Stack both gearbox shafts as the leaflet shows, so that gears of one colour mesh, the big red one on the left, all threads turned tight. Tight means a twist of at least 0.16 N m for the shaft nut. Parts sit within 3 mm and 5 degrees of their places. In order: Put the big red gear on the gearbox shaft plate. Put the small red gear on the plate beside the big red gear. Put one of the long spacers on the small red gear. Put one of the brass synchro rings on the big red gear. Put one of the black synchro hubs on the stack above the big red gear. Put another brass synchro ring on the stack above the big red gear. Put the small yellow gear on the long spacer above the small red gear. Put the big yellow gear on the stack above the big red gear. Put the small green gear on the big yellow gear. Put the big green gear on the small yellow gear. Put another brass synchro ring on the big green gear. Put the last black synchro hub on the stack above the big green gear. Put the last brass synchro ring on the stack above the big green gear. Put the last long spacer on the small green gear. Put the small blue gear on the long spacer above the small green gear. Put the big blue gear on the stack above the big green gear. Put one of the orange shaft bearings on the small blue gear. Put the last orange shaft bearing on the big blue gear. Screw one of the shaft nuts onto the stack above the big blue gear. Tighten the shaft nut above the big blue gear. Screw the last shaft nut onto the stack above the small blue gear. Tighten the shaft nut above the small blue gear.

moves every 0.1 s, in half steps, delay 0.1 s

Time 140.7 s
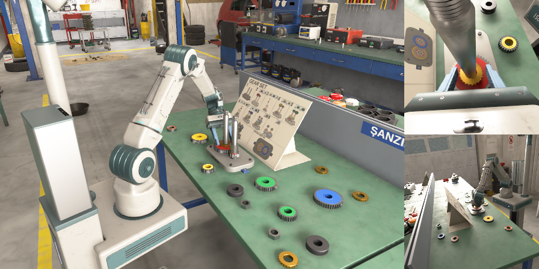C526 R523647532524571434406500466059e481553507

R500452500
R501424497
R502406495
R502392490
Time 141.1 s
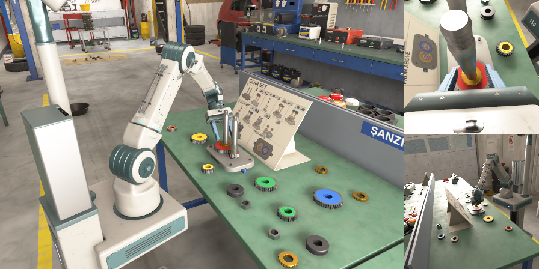C526 R523636532524571434406500466059e477547501

R502388484
R501388473
R503394462
R504408439
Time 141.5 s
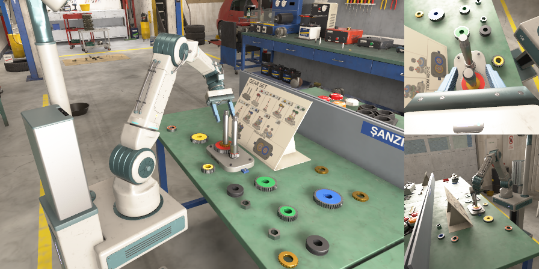C526 R523613528524571434406500466059e472539491

R506428421
R507464403
R507498394498500501514
R507530394
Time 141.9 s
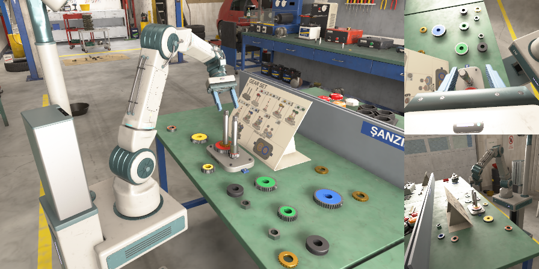C526 R524602511524571434406500466059e466531477

R505550399
R505564408
R505572412
R504578417
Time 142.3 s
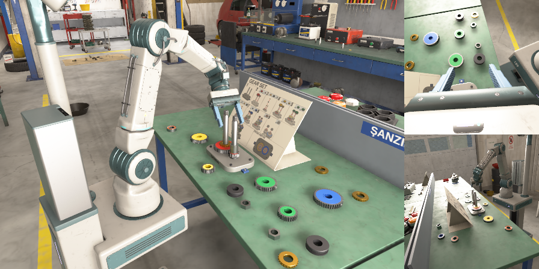C526 R525612490524571433406500466073e463528469

R504582421
R504584426
R504588430
R504590435
